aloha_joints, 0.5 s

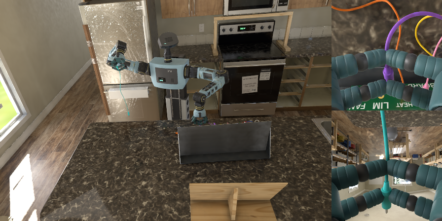R joints 138 70 -85 117 -84 81 128, 461 -233 485, 79 21 -58, -26 97 0, 0, tips 19 -4 108, 19 6 108, -19 9 107, -19 -10 107. L joints 110 67 -113 94 96 -84 -48, 494 379 128, 3 1 -100, -30 95 0, 0, tips 19 4 108, 19 -6 108, -19 -5 105, -19 5 104. Torso joints 764. Base. Camera 1826 713 1146, -77 -34 -54, -35 93 -8
[1.924, 1.167, -1.976, 1.636, 1.674, -1.458, -0.830, 0.00, 0.019, 0.004, 0.108, 0.019, -0.006, 0.108, -0.019, -0.005, 0.105, -0.019, 0.005, 0.104, 2.409, 1.217, -1.489, 2.041, -1.463, 1.420, 2.229, 0.00, 0.019, -0.004, 0.108, 0.019, 0.006, 0.108, -0.019, 0.009, 0.107, -0.019, -0.010, 0.107, 0.764, 0.000, 0.000, 0.000]

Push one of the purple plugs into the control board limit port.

[1.721, 0.895, -1.978, 1.206, 1.762, -1.331, -0.928, 0.00, 0.019, -0.009, 0.096, 0.019, 0.013, 0.090, -0.019, 0.008, 0.093, -0.019, -0.008, 0.093, 2.410, 1.220, -1.487, 2.045, -1.461, 1.421, 2.229, 0.00, 0.019, 0.008, 0.097, 0.019, -0.013, 0.089, -0.019, -0.008, 0.091, -0.019, 0.007, 0.091, 0.764, 0.000, 0.000, 0.000]
